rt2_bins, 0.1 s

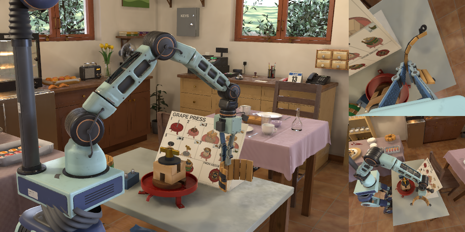R 545 -234 158, 0 0 -100, -22 -98 0, 9. Base. Camera -727 -914 674, 78 58 -23, 60 -80 1

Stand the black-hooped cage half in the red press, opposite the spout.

0 137 140 134 128 128 106 255 128 128 128
